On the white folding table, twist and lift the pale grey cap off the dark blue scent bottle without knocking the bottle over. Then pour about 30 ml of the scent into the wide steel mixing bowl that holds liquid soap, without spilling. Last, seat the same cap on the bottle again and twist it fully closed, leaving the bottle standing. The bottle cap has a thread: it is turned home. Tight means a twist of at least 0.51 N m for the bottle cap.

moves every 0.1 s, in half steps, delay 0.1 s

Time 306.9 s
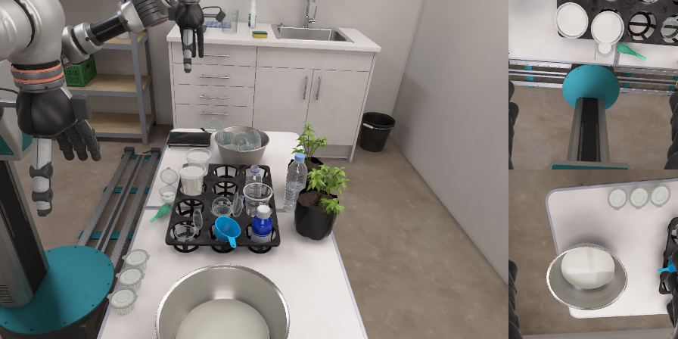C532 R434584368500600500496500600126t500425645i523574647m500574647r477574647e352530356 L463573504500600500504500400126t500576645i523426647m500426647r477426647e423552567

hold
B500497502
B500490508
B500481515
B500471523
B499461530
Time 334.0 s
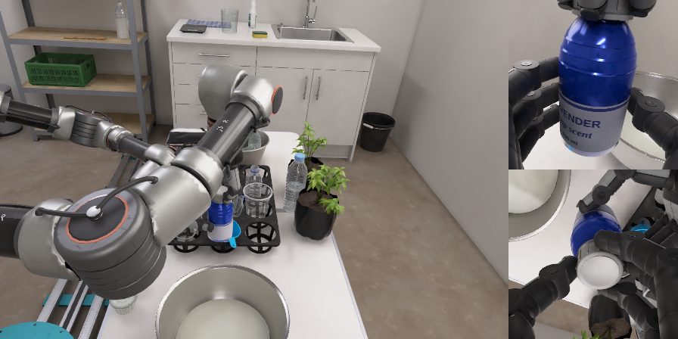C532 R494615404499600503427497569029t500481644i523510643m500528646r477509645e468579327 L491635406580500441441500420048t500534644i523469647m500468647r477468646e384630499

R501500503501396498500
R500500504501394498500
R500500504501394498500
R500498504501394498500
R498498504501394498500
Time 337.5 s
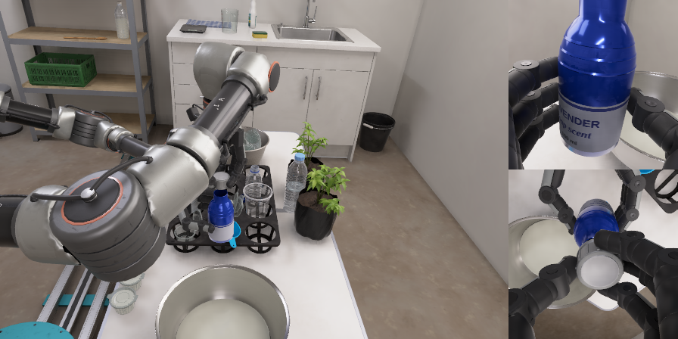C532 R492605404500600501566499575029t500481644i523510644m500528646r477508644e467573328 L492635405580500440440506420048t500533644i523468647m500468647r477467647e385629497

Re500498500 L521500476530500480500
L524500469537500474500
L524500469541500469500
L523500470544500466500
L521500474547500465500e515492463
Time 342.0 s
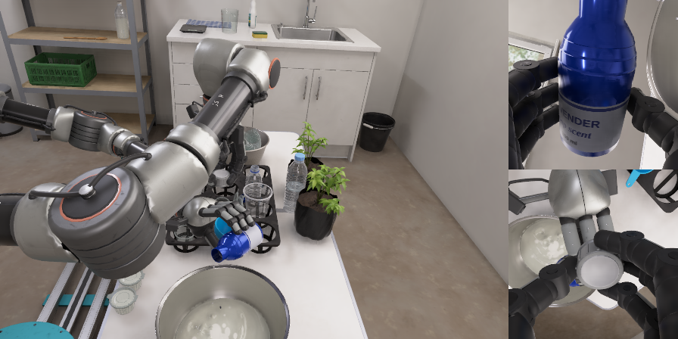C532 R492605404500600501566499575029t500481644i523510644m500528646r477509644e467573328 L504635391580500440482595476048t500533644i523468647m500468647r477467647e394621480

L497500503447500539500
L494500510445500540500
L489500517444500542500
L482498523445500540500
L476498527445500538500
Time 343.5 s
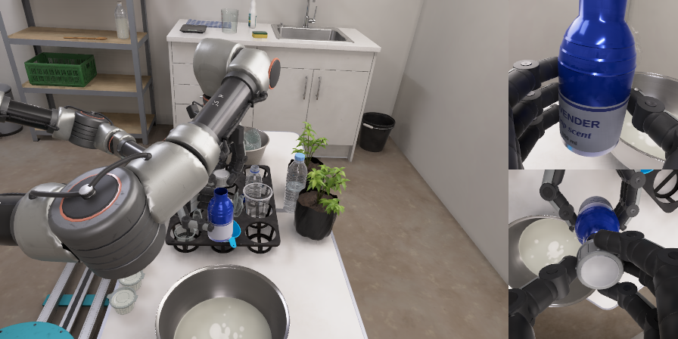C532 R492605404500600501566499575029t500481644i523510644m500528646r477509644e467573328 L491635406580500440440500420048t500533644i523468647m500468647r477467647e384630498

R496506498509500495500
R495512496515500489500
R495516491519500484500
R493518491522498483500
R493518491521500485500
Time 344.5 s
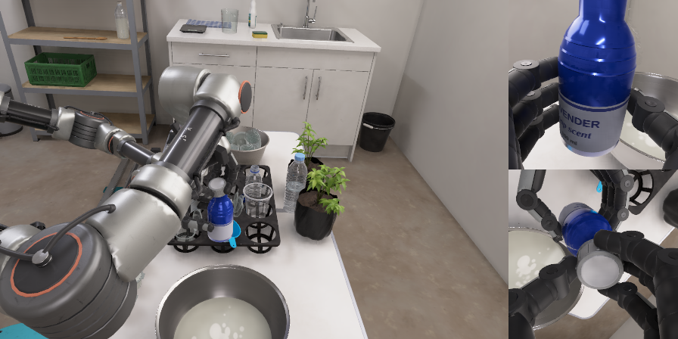C532 R490610402518596523563471572029t500481644i523510644m500528646r477509644e462579311 L491635406580500440440500420048t500533644i523468647m500468647r477467647e384630498

hold
R500504500502500501500
R501508503
R504508506
R505506509
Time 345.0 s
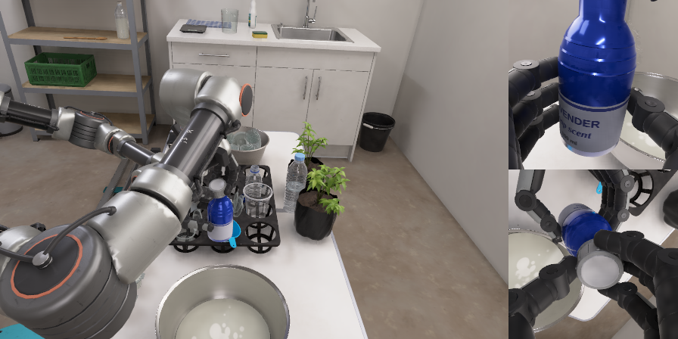C532 R491611403517595524563470571029t500481644i523510644m500528646r477509644e463580311 L491635406580500440440500420048t500533644i523468647m500468647r477467647e384630498

R507504509
R506504507
R505506504495500502500
R503508503488500508500
R502508505481500514500
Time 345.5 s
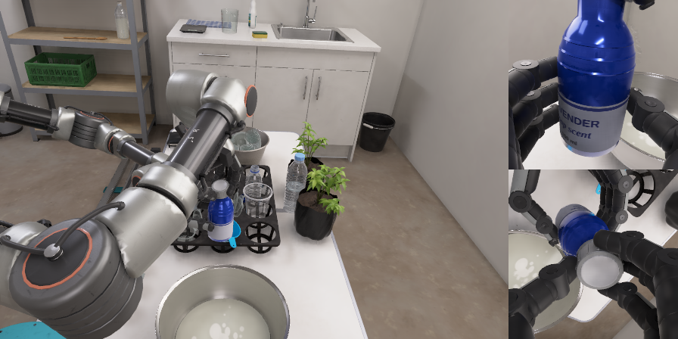C532 R492613404514597520564476573029t500481644i523510644m500528646r477509644e464579315 L492635407580500440440499420048t500533644i523468647m500468647r477467647e384630498

R503508503478500517500
R501508503476500516500
R501508503477500514500e511486546
R501504503485500509500e507488531
hold
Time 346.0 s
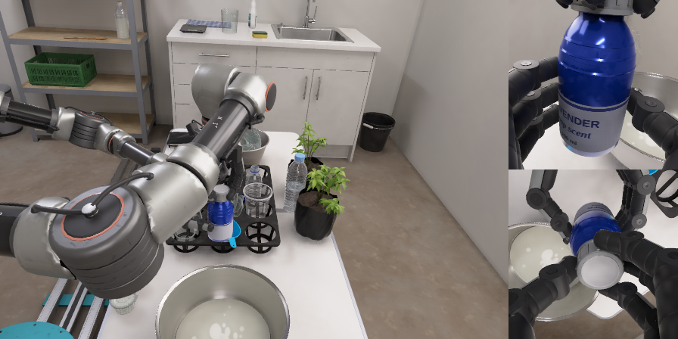C532 R492614405500600501566499575029t500481644i523510644m500528646r477509644e468577327 L491635407580500440440500420048t500533644i523468647m500468647r477467647e384630498

R500502500500500500500
hold
R500500500
R500498500500494500500
R500496500500488500500
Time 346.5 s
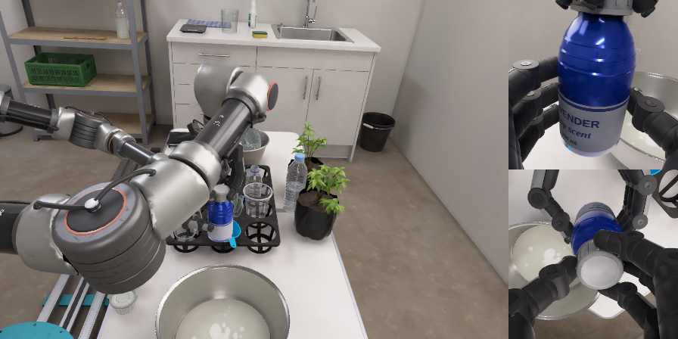C532 R492614405500600501565499576029t500481644i523510644m500528646r477509644e468577327 L491635407580500440440500420048t500533644i523468647m500468647r477467647e384630498

R501492498500488500500
R501490498500490500500
R500492500t500528485r500503501
hold
hold
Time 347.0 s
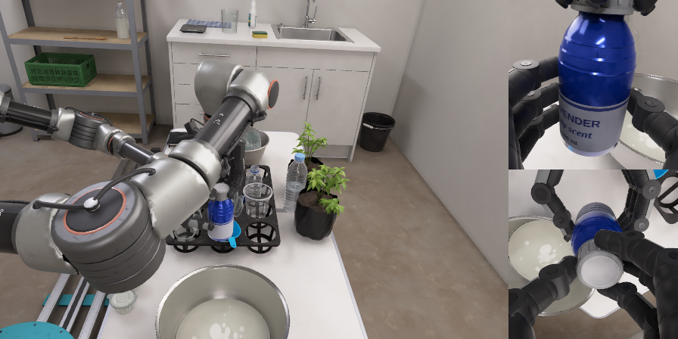C532 R492613404500600501559499580029t500481644i523510644m500528646r477509644e468576327 L492635406580500440440500420048t500533644i523468647m500468647r477467647e384631498

R500498500
R500498500
R500492500
R500484500
R500474500
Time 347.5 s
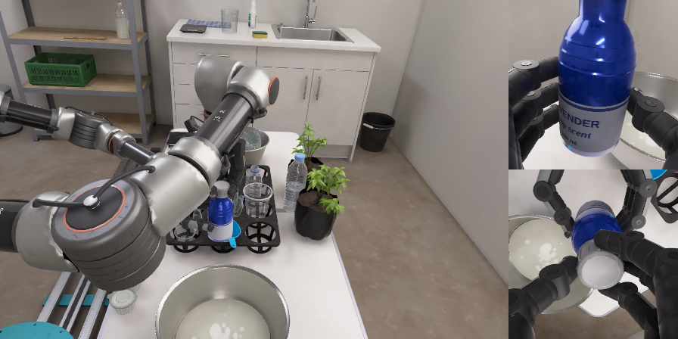C532 R492611404500600501559499581029t500481644i523510644m500528646r477509645e467575327 L491635406580500440440500420048t500533644i523468647m500468647r477467647e384630498

R500468500 L501500498
R499470502 L506500492506500496500
R500480500 L509500482515500491500
R500490500 L515500474522500483500
L521500465531500478500
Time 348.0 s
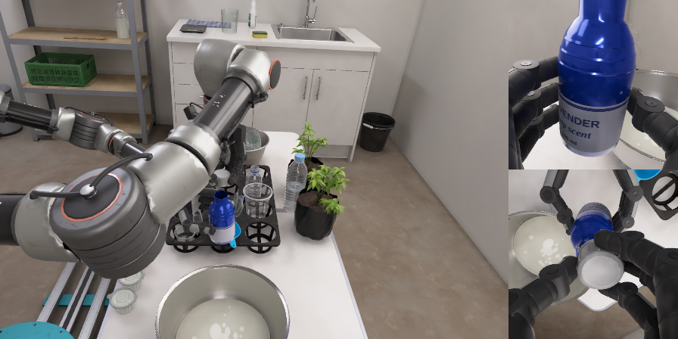C532 R492604405500600501559499581029t500481644i523510644m500528646r477509645e467573329 L493635403580500440441512421048t500533644i523468647m500468647r477467647e386629495

L525500460537500472500
L526500457543500470500
L526500459546500467500
L524500462547498465500
L520500467547498465500
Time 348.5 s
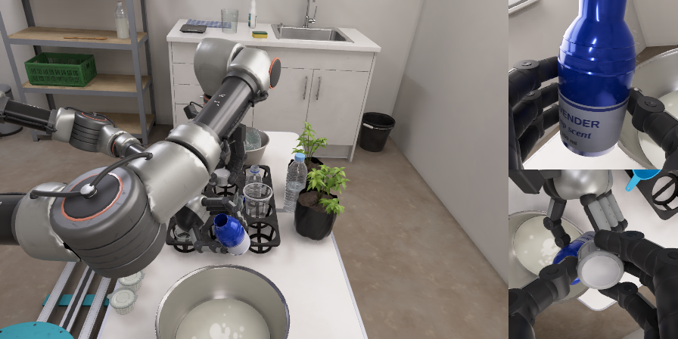C532 R492604404500600501559499581029t500481644i523510644m500528646r477509645e467573329 L500635392580500440452559435048t500533644i523468647m500468647r477467647e392625482

L516500472546500467500
L513500479545500469500
L511500485543500470500
L507498488537500474500
L506498492533498477500
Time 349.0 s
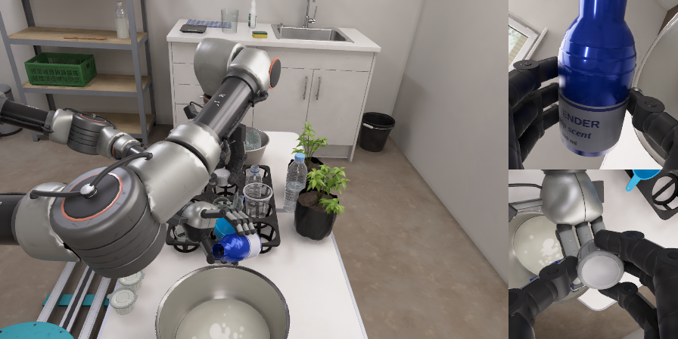C532 R492604405500600501559499581029t500481644i523510644m500528646r477509645e467573329 L504635386580500440475591466048t500533644i523468647m500468647r477467647e395622476

L502500494529498477500
L501500498525500480500
L500500500521500485500
L500500500519500486500
L500500500518500488500
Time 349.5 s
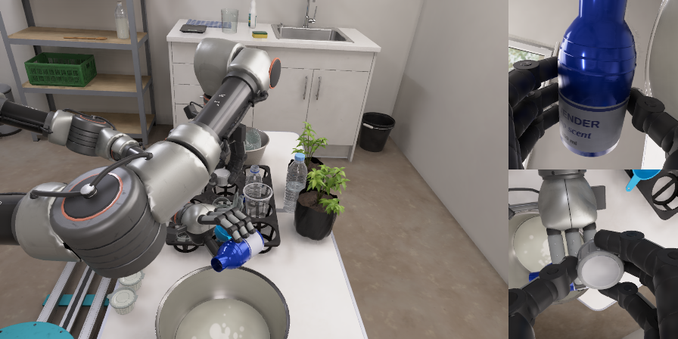C532 R492604405500600501559499581029t500481644i523510644m500528646r477509645e467573329 L504635386580500440492599489048t500533644i523468647m500468647r477467647e395623475

L500498500515500491500
L500498500512500492500
L500500500509500493500
L500500500509500495500
L500500500507500494500
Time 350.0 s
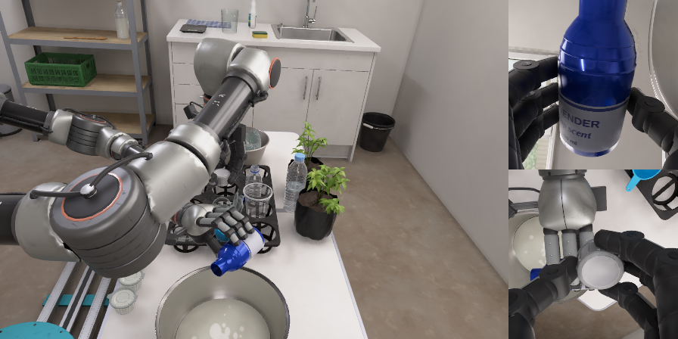C532 R492604405500600501559499581029t500481644i523510644m500528646r477509645e467573329 L504635385580500440500600500048t500533644i523468647m500468647r477467647e395622475

L500500500507500494500
L500500500506500496500
L500498500503500497500
hold
hold
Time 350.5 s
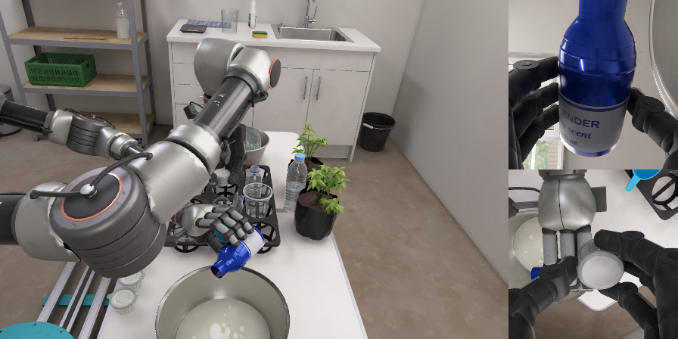C532 R492604405500600501559499581029t500481644i523510644m500528646r477509645e467573329 L504635385580500440503600504048t500533644i523468647m500468647r477467647e395622475

hold
hold
hold
hold
hold
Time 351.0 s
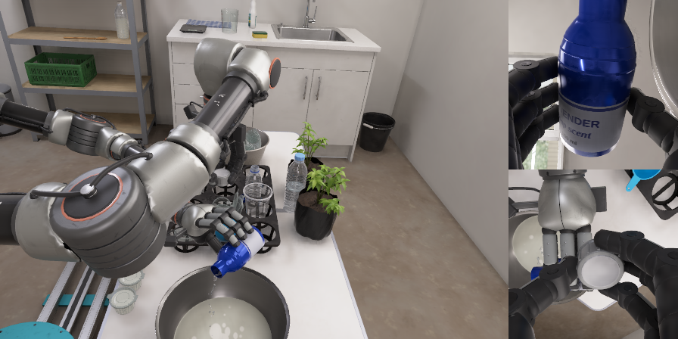C532 R492604405500600501559499581029t500481644i523510644m500528646r477509645e467573329 L504635386580500440503600504048t500533644i523468647m500468647r477467647e395622475

hold
L500500500503500499500
hold
L498500499500500500500
hold
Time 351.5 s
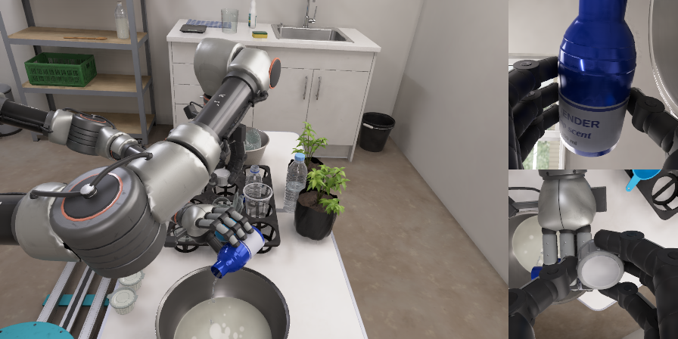C532 R492604405500600501559499581029t500481644i523510644m500528646r477509645e467573329 L504635385580500440504600505048t500533644i523468647m500468647r477467647e395622475

L500500500
hold
hold
hold
L500500500497500503500
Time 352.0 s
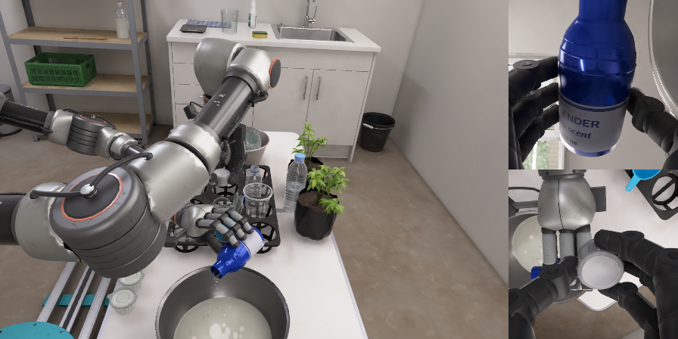C532 R492604405500600501559499581029t500481644i523510644m500528646r477509645e467573329 L504635385580500440504600505048t500533644i523468647m500468647r477467647e395622475

L500500500491500507500
L500498500482500512500
L500498500476500516500
L500500500469500524500
L500500500459500531500
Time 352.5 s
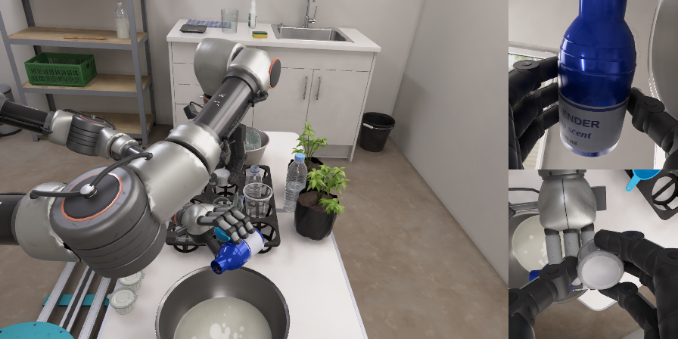C532 R492604405500600501559499581029t500481644i523510644m500528646r477509645e467573329 L504635385580500440489598486048t500533644i523468647m500468647r477467647e395622475

Rt500527486i500491496 L499500502451500536500
L498500504447500539500
L493500512445500540500
L487500521442500541500
L481500531442500541500
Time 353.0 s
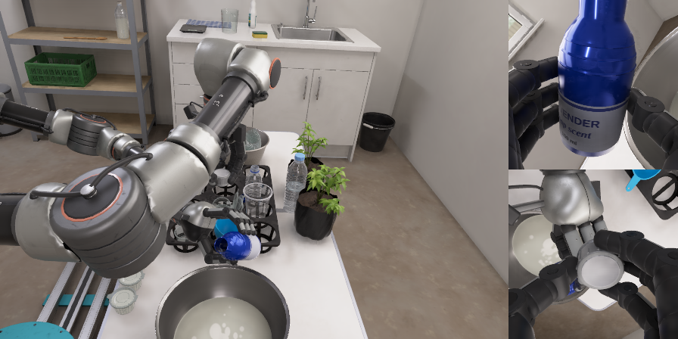C532 R492604404500600501559499581029t500481644i523510644m500528646r477509645e467573329 L503635388580500440457569442048t500533644i523468647m500468647r477467647e394624478

L475500540445500540500
L470500546448502537500
L469498550451502534500
L471498551460500529500
L473500545467500523500
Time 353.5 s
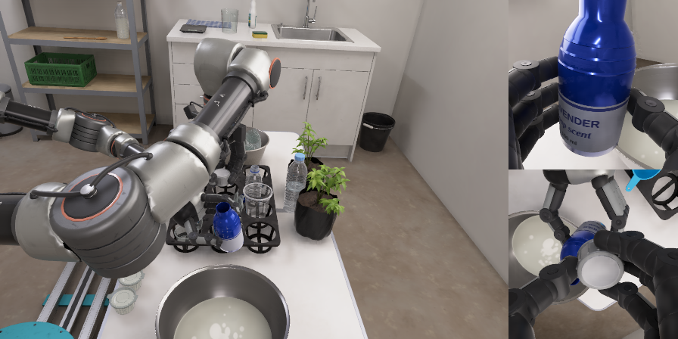C532 R492604405500600501559499581029t500481644i523510644m500528646r477509645e467573329 L495635401580500440441517421048t500533644i523468647m500468647r477467647e387629492

L477500534475500518500
L484498524482500512500
L490500513
hold
L500500500
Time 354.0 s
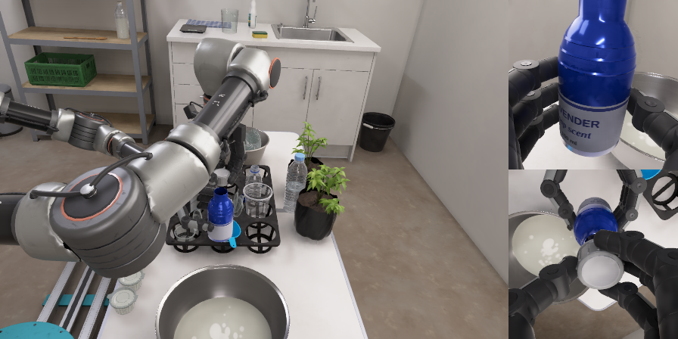C532 R492604405500600501559499581029t500481644i523510644m500528646r477509645e467573329 L491635407580500441441500420048t500533644i523468647m500468647r477467647e384631498

hold
R498502499501502498500
R497506497509510495500
R494510493516516492500
R493516491521512487500
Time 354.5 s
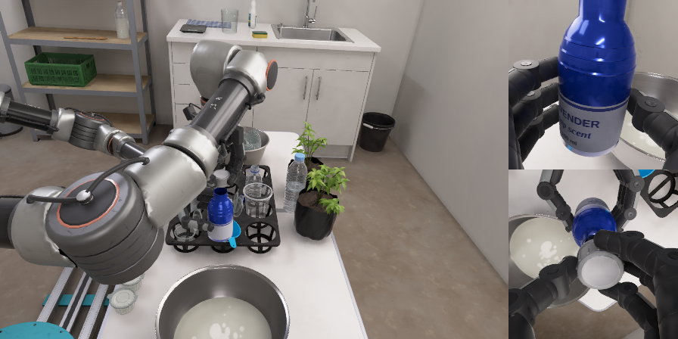C532 R491606404504600507564492576029t500481644i523510644m500528646r477509645e466574324 L491635407580500440440500420048t500533644i523468647m500468647r477467647e384631498

R492518488522504483500
R493518491522500483500
R494514493521500487500
R497508497
hold
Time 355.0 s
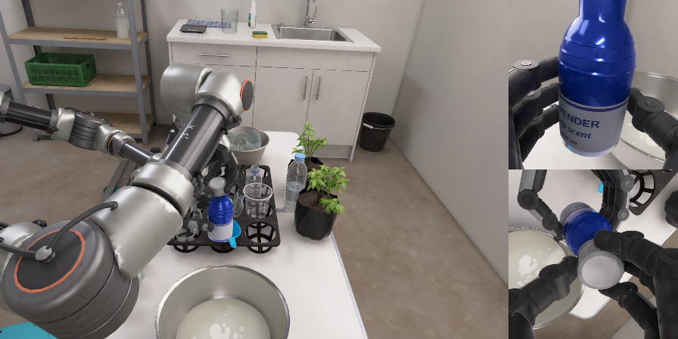C532 R490610402517596524563471572029t500481644i523510644m500528646r477509645e462579311 L491635406580500440440500420048t500533644i523468647m500468647r477467647e384631498

hold
hold
R500502500
R502504501503500499500
R503508503
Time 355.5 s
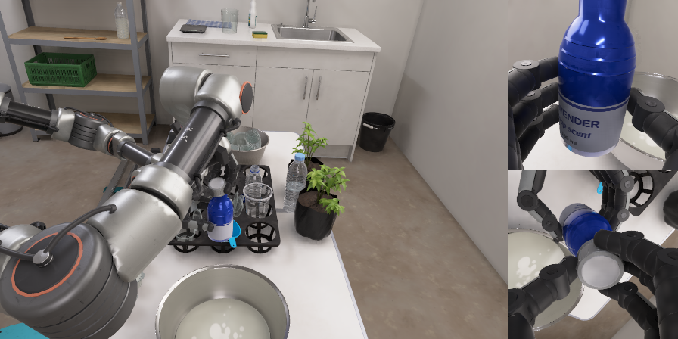C532 R490610403517595524563470572029t500481644i523510644m500528646r477509645e462580311 L491635406580500440440500420048t500533644i523468647m500468647r477467647e384631498

R502508505
R506506507
R508504507
R505504509
R504506506494500504500
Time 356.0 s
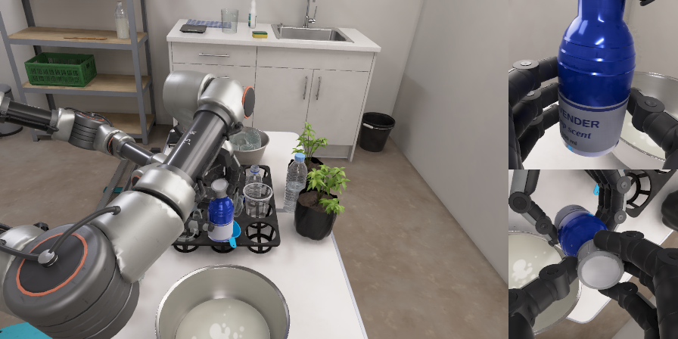C532 R492612404517595525563470572029t500481644i523510644m500528646r477509644e463580312 L492635407581500441441500419048t500533644i523468647m500468647r477467647e384631498

R503508503488500508500 L497498497500502500500
R503508503482500512500
R503508503478500517500e514480549
R502508505475500518500e514480551
R500508504477500514500e514490551
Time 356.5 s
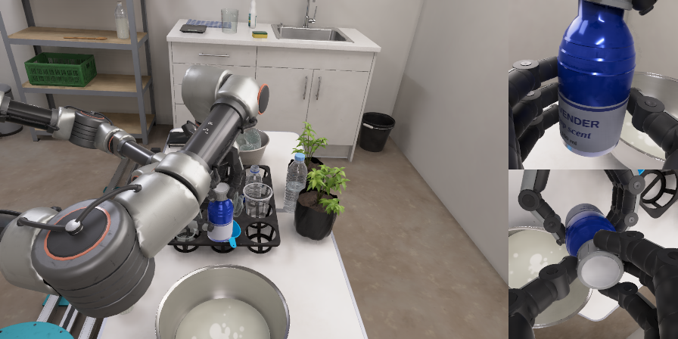C532 R492614404504600508566491575029t500481644i523510644m500528646r477509644e466577323 L491635407580500440440499420048t500533644i523468647m500468647r477467647e384630498

R499504502485500509500
R500502500
L501498498
hold
R500502500500504500500
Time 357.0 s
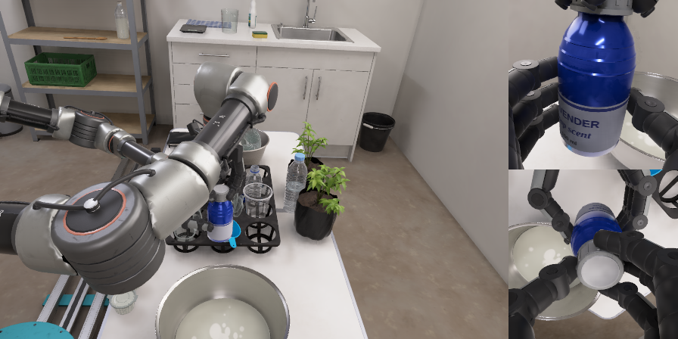C532 R492614404500600502566499575029t500481644i523510644m500528646r477509644e467577327 L491635406580500440440499420048t500533644i523468647m500468647r477467647e384630498

R499502502498522499500
R499502502497546501500
R498502504499572502500
R498504504498590499500
R498504504498598499500
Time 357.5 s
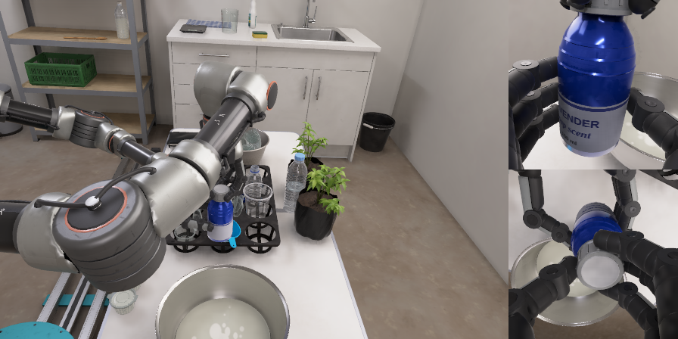C532 R491615405501600500594499533029t500481644i523509643m500528646r477509644e468576328 L491635406580500440440499420048t500533644i523468647m500468647r477467647e384630498

R500502506497600501500e501490509
R500502504497600501500
R502502505498600499500
R502504505500598500500
R503502503499598502500
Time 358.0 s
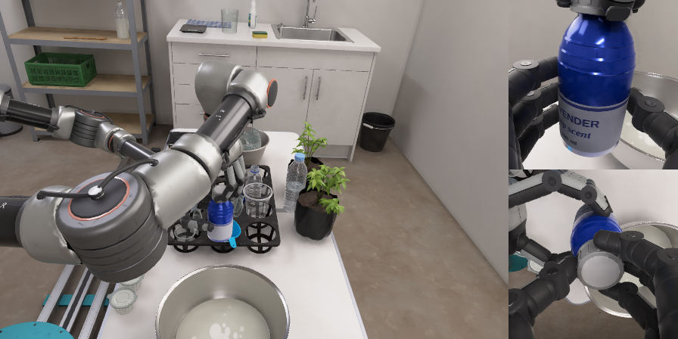C532 R492615406500600498583499444029t500481644i523509643m500528646r477509644e468575330 L491635406580500440440499420048t500533644i523468647m500468647r477467647e384629498

R503502503497600501500
R503502503498600499500e500490506
R503502503498598499500
R504502502500598500500
R504504500499600502500
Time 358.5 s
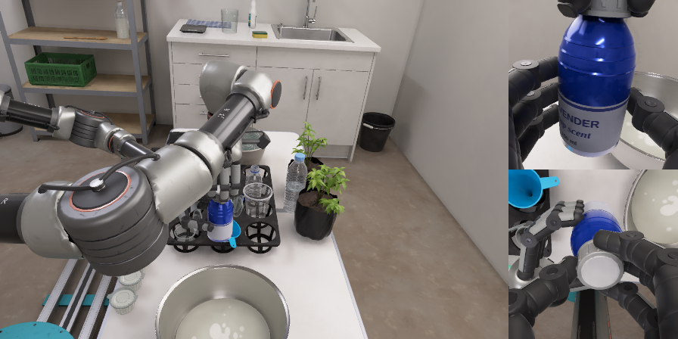C532 R493615407498600498504498400029t500481644i523509643m500528646r477509645e468574331 L491635407580500440440500420048t500533644i523468647m500468647r477467647e384629498

R505504498497600501500
R505504498497598501500
R503502497498598499500
R503502497498598499500e497494492
R502502496500598500500
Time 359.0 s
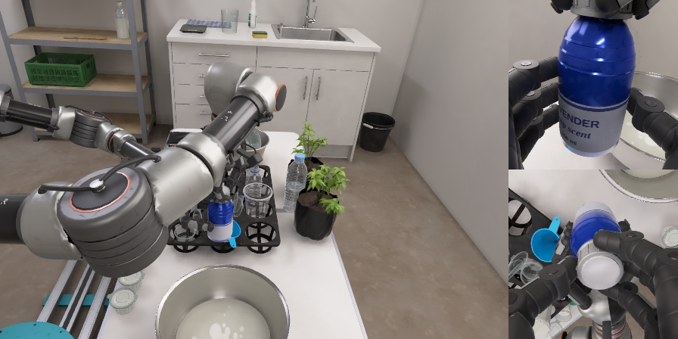C532 R494615406496600499422497438029t500481644i523509643m500528646r477509645e468573330 L491635406580500440440500420048t500533644i523468647m500468647r477467647e384629498

R502502496500598500500
R502504496497598501500
R500504496497598501500
R500502496500598500500e496490490
R500502496500588500500
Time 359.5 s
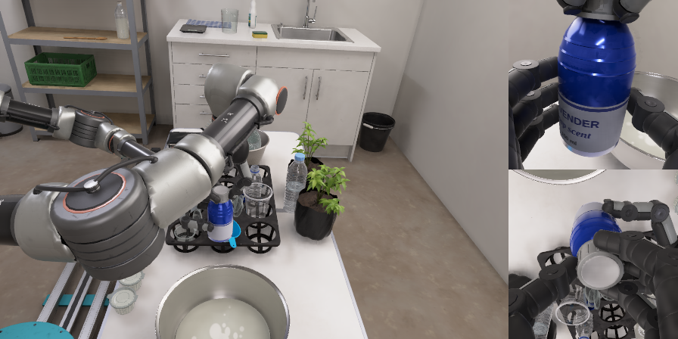C532 R494615405497600502403496526029t500481644i523509643m500528646r477509645e467572328 L491635407580500440440500420048t500533644i523468647m500468647r477467647e384630498

R498502495499576502500
R497504497499564502500i500493497r500500501
R498504499498554499500
R500502500498544499500
R500502500500534500500i500495498r500498500
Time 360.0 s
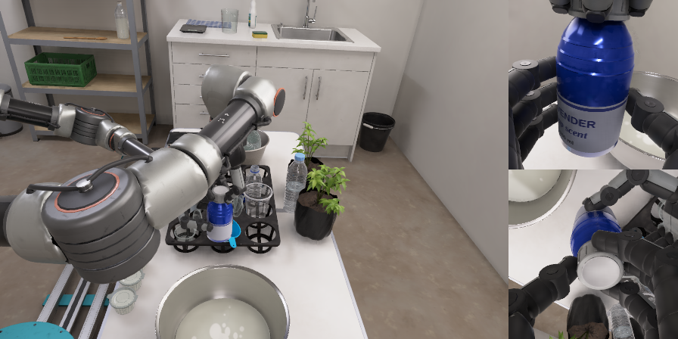C532 R493615405498600502432497573029t500481644i523508643m500528646r477511645e466571326 L491635406579500439439499421047t500532643i523467647m500467647r477466647e385627499

R501502498500520500500 Li500524493m500524493
hold
hold
hold
Rt500527487i500496498r500497499 Lt500483495i500513497m500513497r500512497
